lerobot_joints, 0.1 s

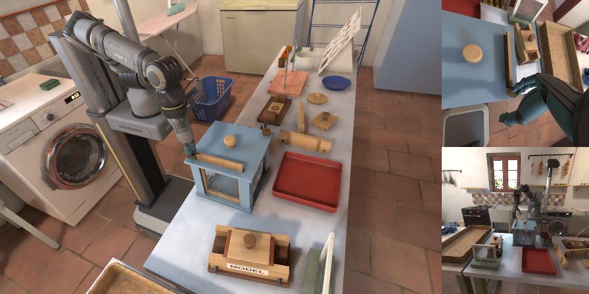R joints 87 37 71 94 -40 71 40, 405 -221 225, -35 38 -86, 57 -64 -52, 49, tips 12 8 105, 20 69 106, 5 71 105. Torso joints 570. Base. Camera 742 -628 659, -36 64 -67, 91 41 -10
{"j1.pos": 86.6, "j2.pos": 36.7, "j3.pos": 70.6, "j4.pos": 94.4, "j5.pos": -39.8, "j6.pos": 70.7, "j7.pos": 39.9, "grip.pos": 61, "thumb_x.pos": 12.4, "thumb_y.pos": 8.1, "thumb_z.pos": 104.6, "index_x.pos": 19.7, "index_y.pos": 69.0, "index_z.pos": 105.8, "middle_x.pos": 5.4, "middle_y.pos": 71.2, "middle_z.pos": 105.3, "t1.pos": 570.1, "forward.pos": 0.0, "left.pos": 0.0, "turn_left.pos": 0.0}

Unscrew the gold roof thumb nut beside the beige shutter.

{"j1.pos": 89.7, "j2.pos": 35.4, "j3.pos": 73.1, "j4.pos": 96.4, "j5.pos": -40.1, "j6.pos": 68.4, "j7.pos": 35.7, "grip.pos": 68, "thumb_x.pos": 12.4, "thumb_y.pos": 7.4, "thumb_z.pos": 104.6, "index_x.pos": 19.8, "index_y.pos": 76.2, "index_z.pos": 105.6, "middle_x.pos": 5.4, "middle_y.pos": 74.0, "middle_z.pos": 105.6, "t1.pos": 569.9, "forward.pos": 0.0, "left.pos": 0.0, "turn_left.pos": 0.0}
